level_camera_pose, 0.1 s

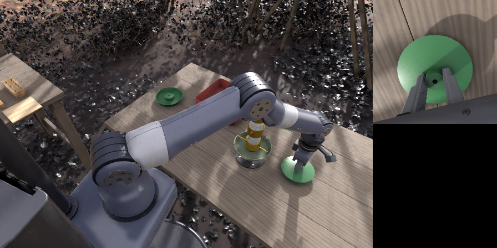R 388 836 569, 0 100 0, -66 0 -76, 27. Base. Camera 881, -4 71 70, 100 6 0
R597709392500600500434500424027 B500500500

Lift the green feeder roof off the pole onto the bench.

R597713392500600500434500424011
